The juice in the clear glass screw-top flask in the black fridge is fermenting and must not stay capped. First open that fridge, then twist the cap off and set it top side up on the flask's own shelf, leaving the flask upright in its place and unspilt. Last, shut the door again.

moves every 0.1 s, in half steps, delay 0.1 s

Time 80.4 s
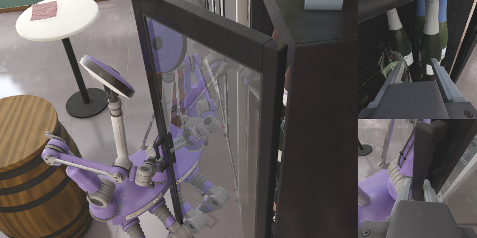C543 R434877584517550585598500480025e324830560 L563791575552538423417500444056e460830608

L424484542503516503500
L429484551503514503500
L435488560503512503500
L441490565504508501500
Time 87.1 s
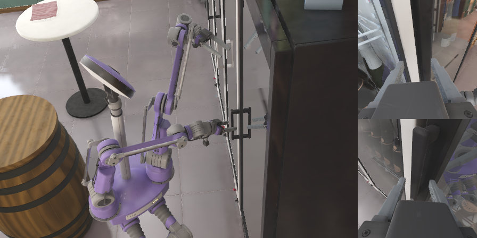C543 R523873625568550554563499422049e385828552 L521777647574534442438500422056e446825624

R426464460500500500508
R438472467
R455480478
R475490488
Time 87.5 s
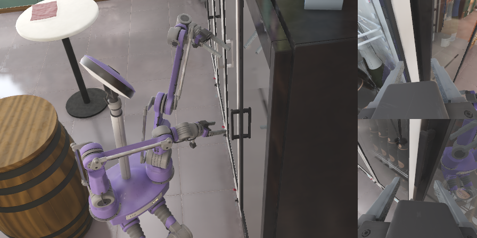C543 R508865616568550554563499422070e369825546 L521777647574534442438500422056e446825624

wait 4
R500500500
hold
R501500501
hold
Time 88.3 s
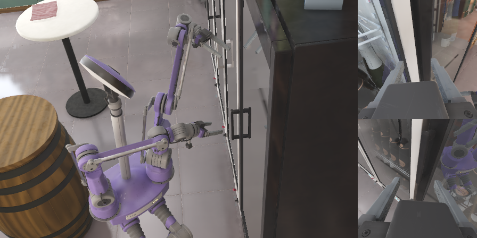C543 R505864615568550554563499422070e366825544 L521777647574534442438500422056e446825624

hold
hold
hold
hold
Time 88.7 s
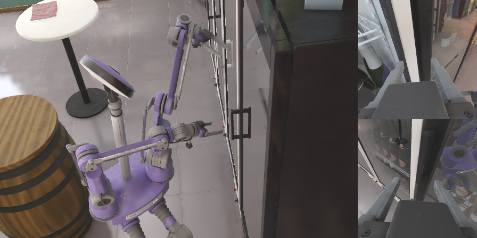C543 R505864615568550554563499422070e366825544 L521777647574534442438500422056e446825624

hold
hold
hold
hold
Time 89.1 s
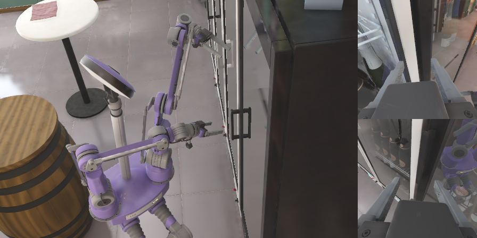C543 R505864615568550554563499422070e366825544 L521777647574534442438500422056e446825624

done
